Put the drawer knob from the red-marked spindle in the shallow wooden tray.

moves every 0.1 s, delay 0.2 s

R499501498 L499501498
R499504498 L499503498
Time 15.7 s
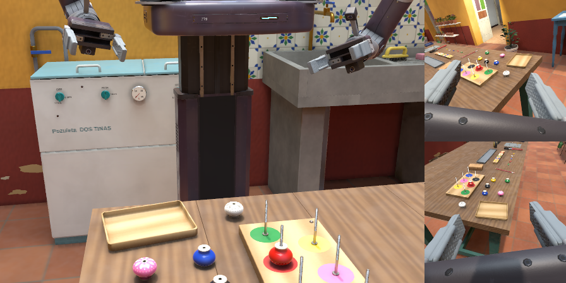C520 R439537494541529414414479453094e396454539 L563543504440507420428539557094e616475537

R499509498e500506511 L499508498e507508511
R499515498e501512511 L499515498e507514511
R499521498e500518511 L499520498e507520511
R499526498e498523511 L499525498e507525511
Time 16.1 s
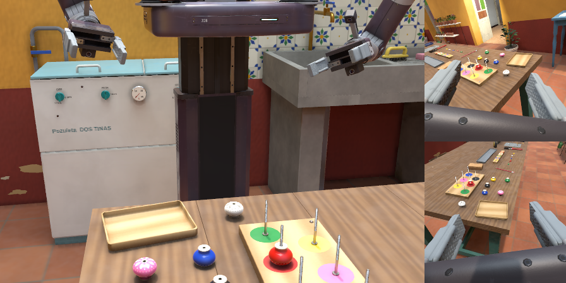C520 R439540494541529414414479453094e396458539 L563546504440507420428540557094e616478537

R499527498e498525511 L499527498e507526511
R499525499e499523511 L499525498e506524511
R499525499e499521511 L499524498e506523511
R499523498e500520511 L499522498e506522510
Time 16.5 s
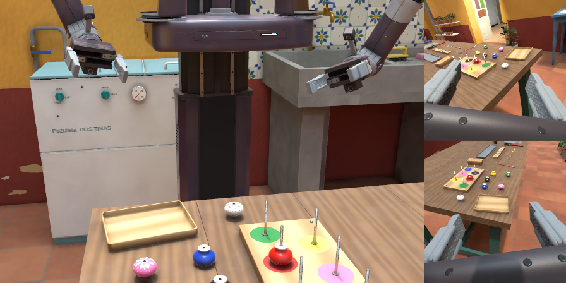C520 R439551494541529414414479453094e395469539 L563557504440507420428539557094e616489538

R499522498e501518510 L499521498e506520510
R499522498e501519511 L499522498e506521510
R499523498e500519511 L499522498e506522510
R499523499e500520511 L499522498e506522510
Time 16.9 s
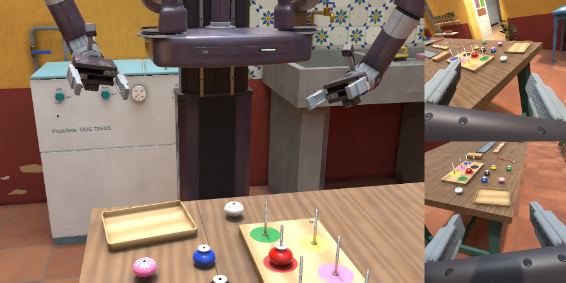C520 R439561494541529414414479453094e395478539 L563567504440507420428540557094e616499538

R499523499e500519511 L499522498e506521510
R498521498e501517510 L499520498e506520510
R499516498e502512510 L499516498e506515510
R499510498e502506510 L499510498e505509510
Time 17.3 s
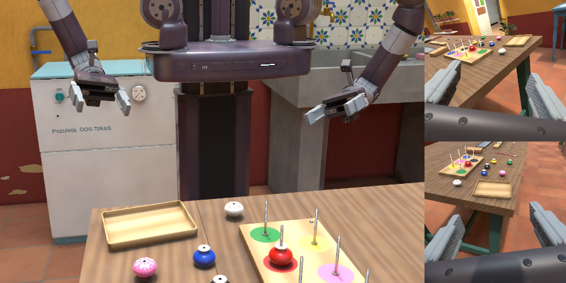C520 R439570494541529414414479453094e396487539 L563576504440507420428540557094e616508538

hold
hold
hold
hold
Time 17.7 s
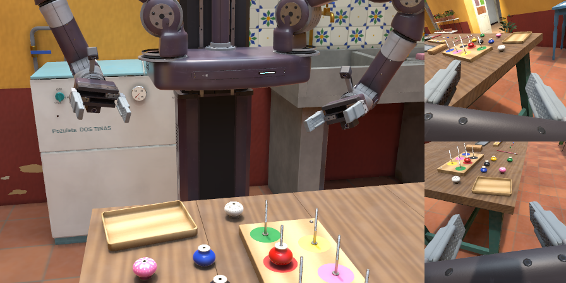C520 R439572494541529414414479453094e396489539 L563578504440507420428540557094e616510538

R507501492501501500500
R515500484502501501470
R524499476503502502500
R530497470504503502500
R535497467506504502500e543487444 L499501498
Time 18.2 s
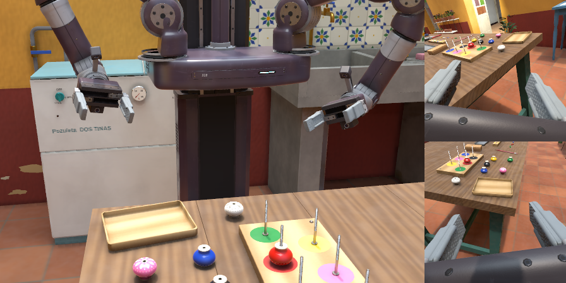C520 R444571489539531414414479453066e400488529 L563578504440507420428540557094e616510538

R537497465507505502500e568481442 Le507501510
R538497466508506502500e587476448
R538497466508507503500
R538497466508508503500
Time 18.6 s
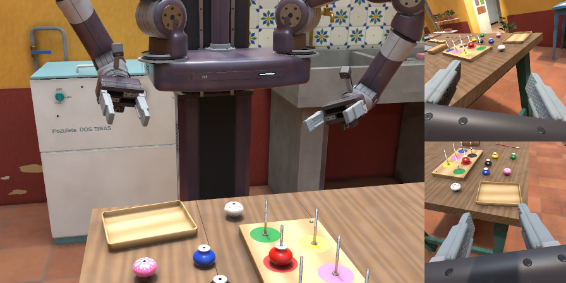C520 R459570475533541415412481457064e429480504 L563578504440507420428539557094e616510538

R538496465509508502500
R537496465509509502500
R536497465509510501500
R537498465510511500500
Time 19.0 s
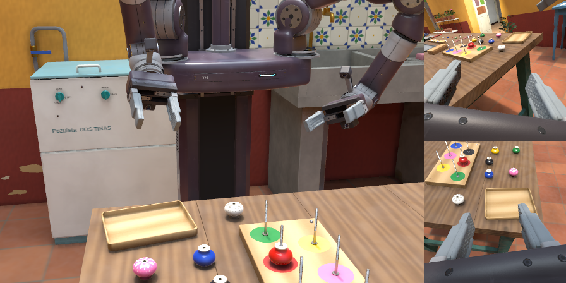C520 R476568461521554418409481464064e465468499 L563578504440507420428539557094e616510538

R537499465511513499500
R536499465511514497500
R535500465510515496500
R532501467508514496500
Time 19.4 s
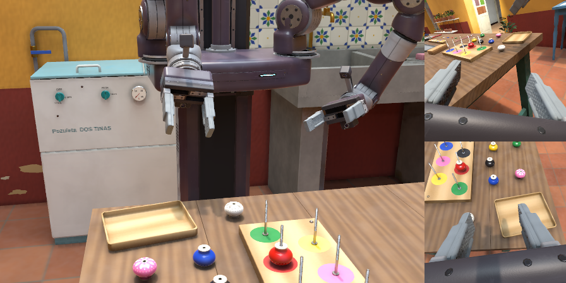C520 R492567446506565425403485479064e482463504 L563578504440507420428540557094e616510538

R530503469507513496500
R526504471506512497500
R523505473506511497500
R522506473505510497500
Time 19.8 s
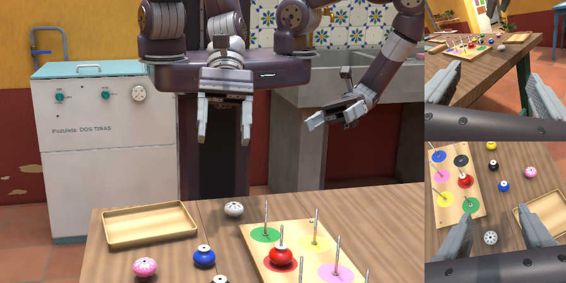C520 R507568433495574433400492499064e491467500 L563578504440507420428539557094e616510538

R522507472504510498500
R523511468504512498500
R524515464504513497500
R521520463503512497500
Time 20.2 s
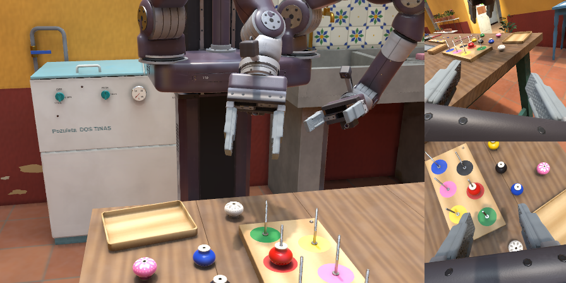C520 R518570421487579440401495514064e498478494 L563578504440507420428540557094e616510538

R515524465502510497500
R507525471501507497500
R501523477499505498500
R498519484499503499500
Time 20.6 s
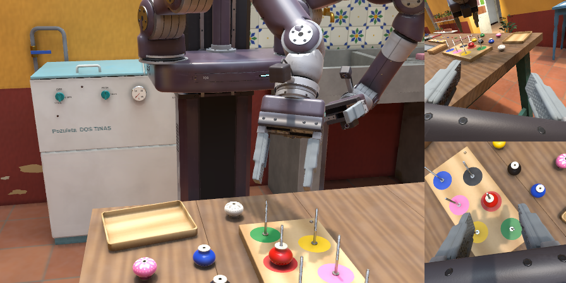C520 R527579407481582446405498530064e503499485 L564578504440507420428539557094e616510538

R497514489499502499500
R497507493
hold
hold
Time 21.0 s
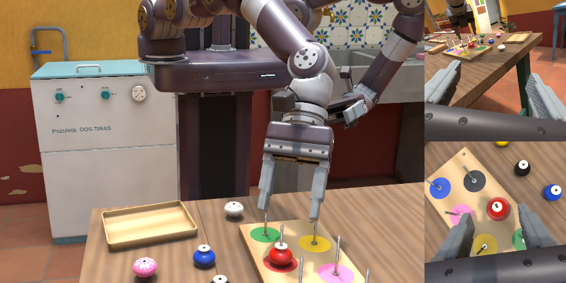C520 R527585401480582447406500534064e504507482 L563578504440507420428539557094e616510538

R499502498
R499503497
R498510494
R497517491
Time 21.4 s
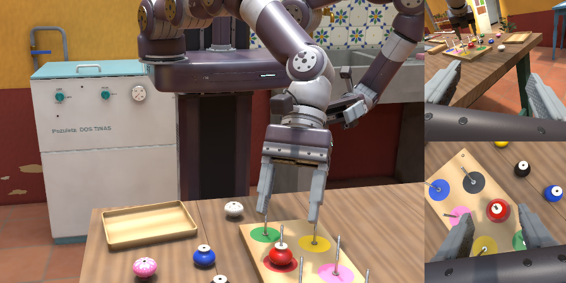C520 R526585401480582446406500534064e503507482 L563578504440507420428539557094e616510538

R496522488
R495523487499499500500
R496521488
R497517490
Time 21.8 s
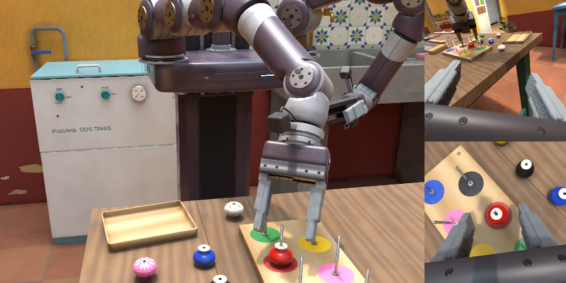C520 R525593397481582446406500534064e503517480 L563578504440507420428539557094e616510538

R498512492
R499509494
R500506495
hold
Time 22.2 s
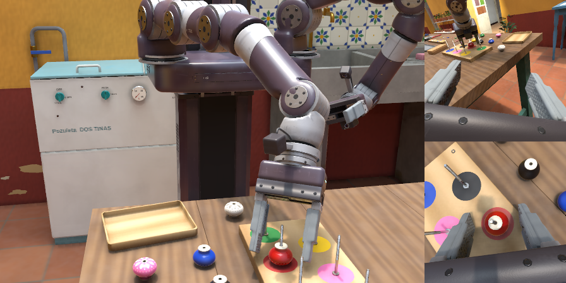C520 R524598395481582446406500533064e502525480 L563578504440507420428539557094e616510538

hold
R500502497500500500460
R500502497500500500460
R500502497500500500460
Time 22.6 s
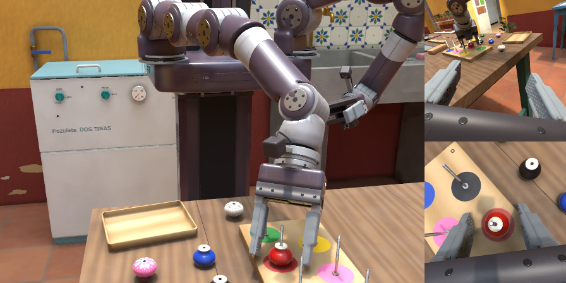C520 R524599395481582445406500533056e502526480 L563578504440507420428539557094e616510538

R501502497500500499490
R501502497500500499490
R501502498500500500490
hold
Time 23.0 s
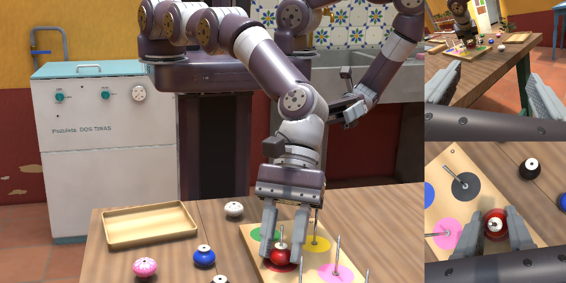C520 R524599395481581445406501533034e502525480 L563578504440507420428540557094e616510538

R500502497501500500500
hold
hold
hold
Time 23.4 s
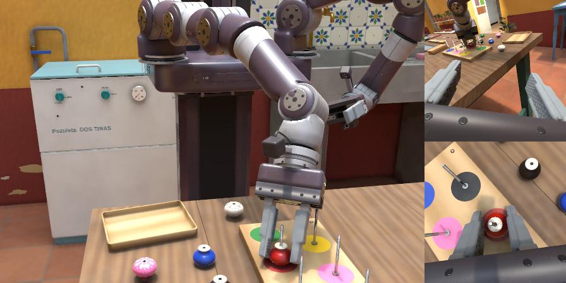C520 R524599395481582446406500533034e502526480 L563578504440507420428539557094e616510538

hold
hold
R500503496
R500504496
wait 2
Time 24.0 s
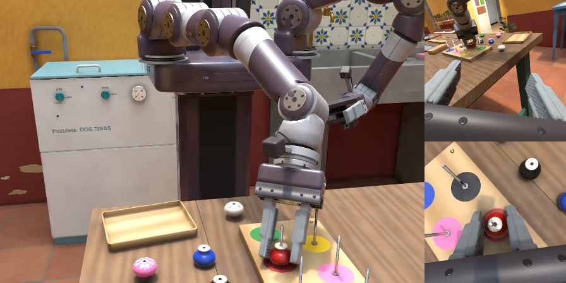C520 R524599395481582446406500533034e501526480 L563578504440507420428540557094e616510538

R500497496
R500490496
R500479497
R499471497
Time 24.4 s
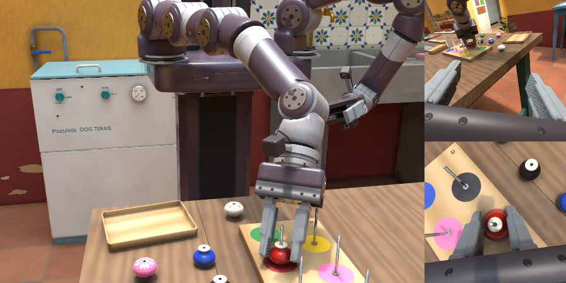C520 R524597395481582446406500533034e501524480 L563578504440507420428539557094e616510538

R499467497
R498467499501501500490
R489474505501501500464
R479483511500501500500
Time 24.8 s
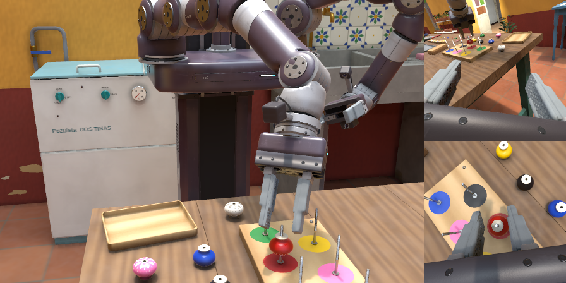C520 R523582395481582445406501534028e501511480 L563578504440507420428539557094e616510538

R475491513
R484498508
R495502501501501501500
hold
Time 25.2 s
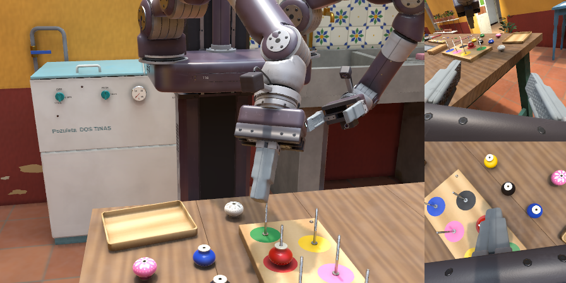C520 R515577400481581445406501534000e497496482 L563578504440507420428540557094e616510538

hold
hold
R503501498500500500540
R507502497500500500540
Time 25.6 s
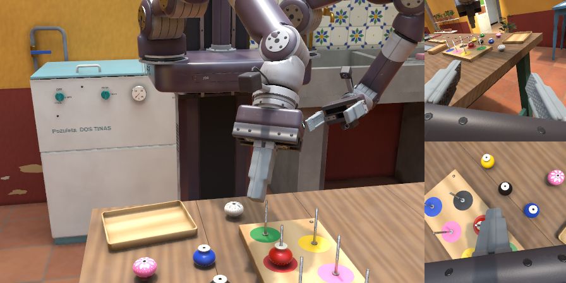C520 R515577400480581446406500535000e497497482 L563578504440507420428539557094e616510538

R512504497500500500540
R515507496501500500519
R516513495
R515519495500499499500
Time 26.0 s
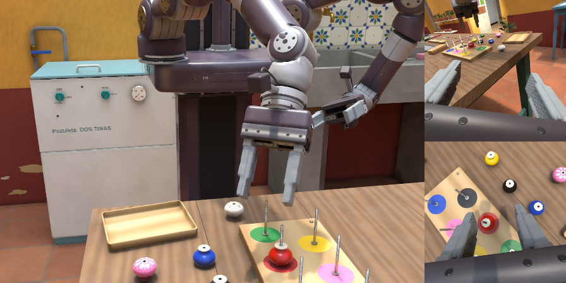C520 R520578399479582446406500535060e500501482 L563578504440507420428539557094e616510538

R510525494
R503528493
R500528492
R499526492
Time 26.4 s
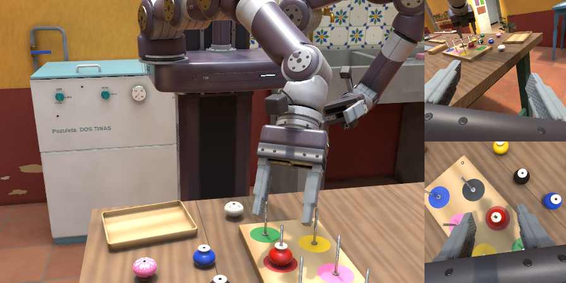C520 R524588398480582446406500534060e502512481 L563578504440507420428539557094e616510538

R499522493
R499518494
R499514495
R500510495
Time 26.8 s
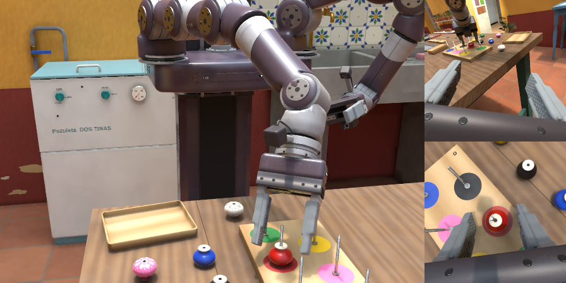C520 R524597396480582446406500534060e502522480 L563578504440507420428539557094e616510538

hold
hold
hold
R500502497500500500460
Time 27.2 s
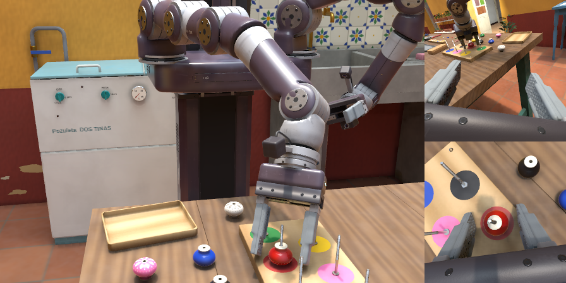C520 R524599395480582446406500534060e502525480 L563578504440507420428539557094e616510538

R500502497500500500460
R500502497501500500460
R500502498501500500490
R500502498500500500490
R500502497500500500490
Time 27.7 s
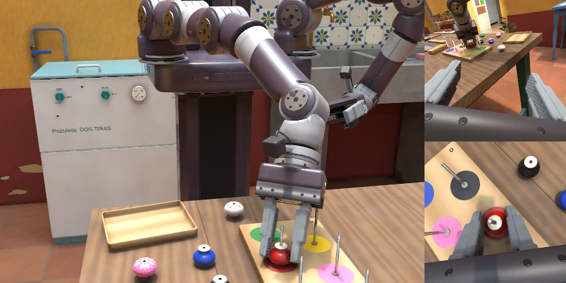C520 R524599395481582446406500534034e502525480 L563578504440507420428539557094e616510538

hold
hold
hold
hold
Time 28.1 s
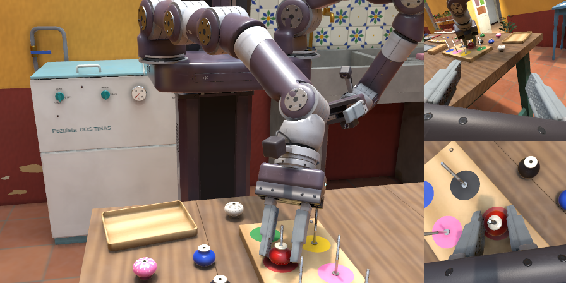C520 R524599395481582446406500534034e502525480 L563578504440507420428539557094e616510538

R500500498
R500496498
R500490498
R500485498
R500482498
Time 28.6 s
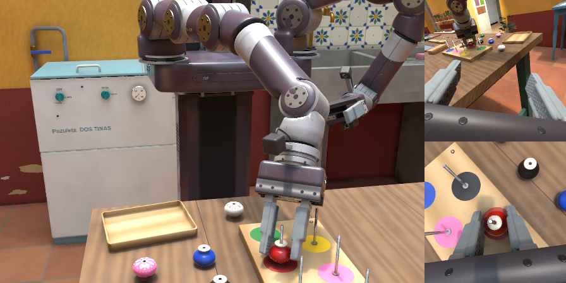C520 R524596395481582446406500534034e502522480 L563578504440507420428539557094e616510538

R500481498
R500481498
R499481499
R499483499
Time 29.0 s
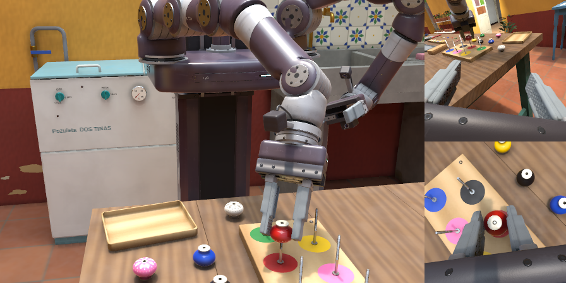C520 R524587395481582446406500534034e502515480 L563578504440507420428539557094e616510538

R499484499
R500488498
hold
hold
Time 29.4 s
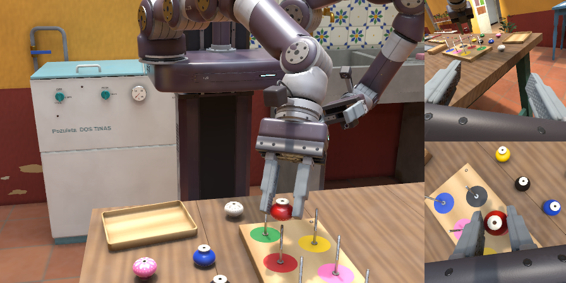C520 R524580396481582446406500534034e501509481 L563578504440507420428540557094e616510538

hold
R489495504
R478489511500501500500
R468490518500501500500
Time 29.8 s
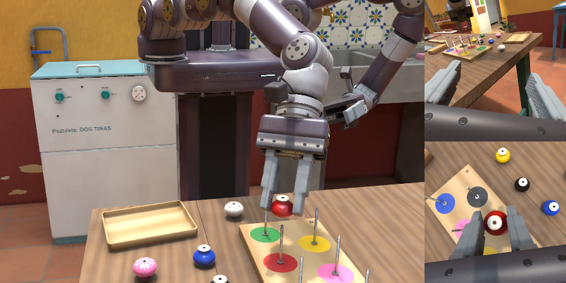C520 R522579396480582446406500534034e500505481 L564578504440507420428539557094e616510538

R460497522500502501500
R455503524500503501500
R453507525500503501500
R454510526500503501500
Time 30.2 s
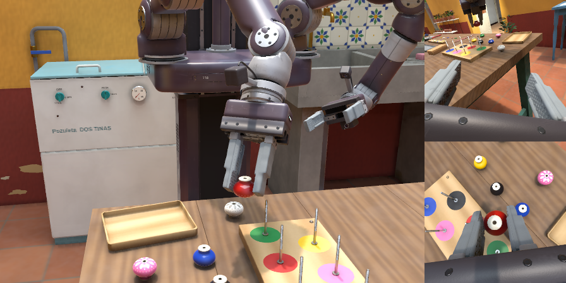C520 R506576406479581445407501536034e493487485 L563578504440507420428540557094e616510538

R454513526499503501500
R455518525499503501500
R457522524499503501500
R461525521
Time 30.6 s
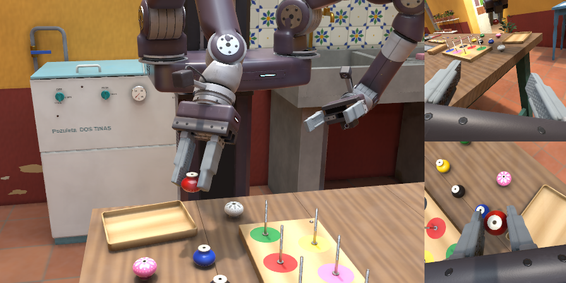C520 R486581418476580444408500540034e484480487 L563578504440507420428540557094e616510538

R468528517500502500500
R478529511499502500500
R486527507
R493521503
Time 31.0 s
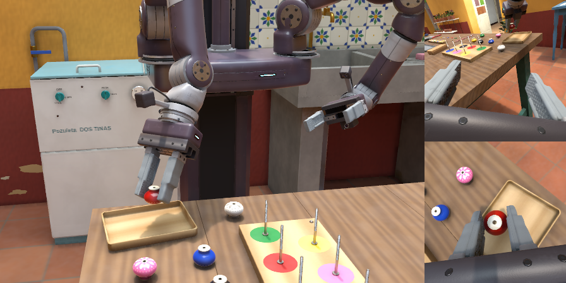C520 R472592426474579444410500543034e478485485 L563578504440507420428540557094e616510538

R497515500
R499508499
R499504499
hold
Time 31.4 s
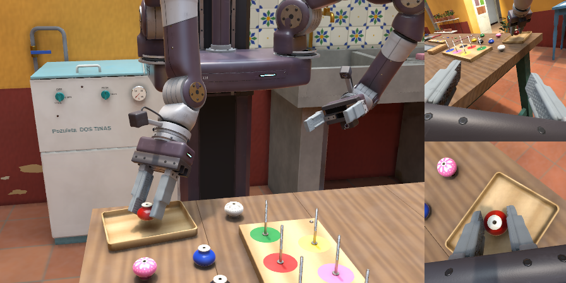C520 R470598427473579444410500543034e477490484 L563578504440507420428539557094e616510538

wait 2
R500504498
R500506498
R500507499
R500507499
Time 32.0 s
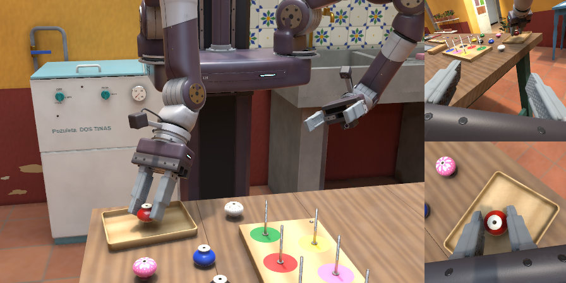C520 R470599427474579444410500543034e477491483 L563578504440507420428539557094e616510538

R499507498
R499506498
R500506499
R500506499
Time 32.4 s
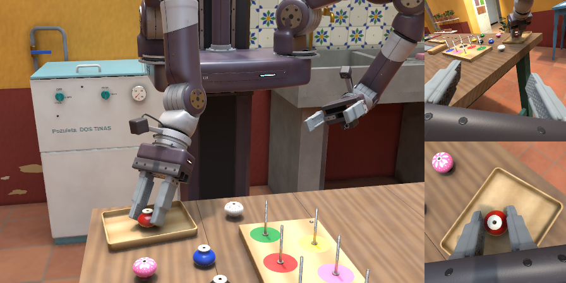C520 R470601427473579444410500543034e478493483 L563578504440507420428539557094e616510538

R499506498
R499502499
hold
hold
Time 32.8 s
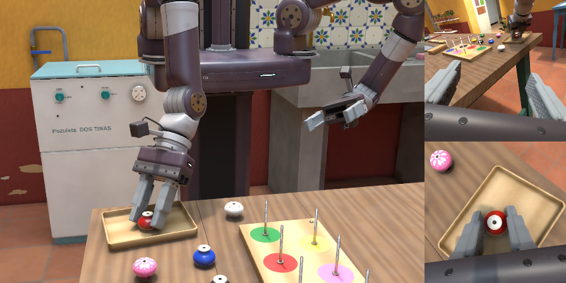C520 R470602427474579444410500543034e478493482 L563578504440507420428540557094e616510538

hold
hold
hold
R499502498500500500520
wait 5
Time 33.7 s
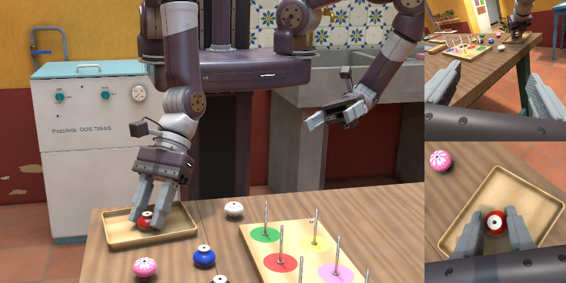C520 R470602427474579444410500543034e478493482 L563578504440507420428539557094e616510538

hold
hold
R500500499501500500510
R500494499
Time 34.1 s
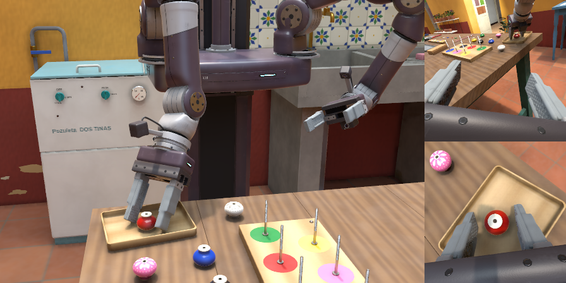C520 R470602427473579444410500543054e478493482 L563578504440507420428539557094e616510538

R500486500500500500530
R502475503
R504467507
R505462511
